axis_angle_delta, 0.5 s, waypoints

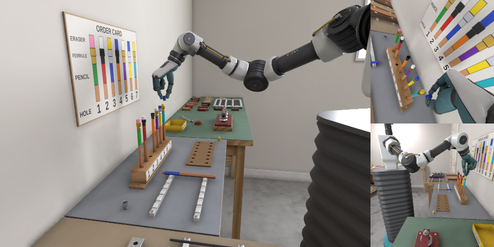R 499 -546 1114, -2 -5 -100, 97 24 -3, 2, tips 15 34 125, 16 58 126, 7 44 71, -10 40 63, -22 39 57. Base. Camera 612 414 1254, -20 -95 -26, -98 21 -1

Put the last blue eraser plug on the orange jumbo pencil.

position: 4.6 10.8 2.0; rotation: 0.12 -0.03 0.99 18.8; gripper: 0.0; thumb: 0.0 0.3 -0.1; index: 0.0 -0.3 -0.1; middle: 0.0 0.0 0.0; ring: 0.0 0.0 0.1; little: 0.0 0.0 0.0
base: 0.0 0.0 0.0
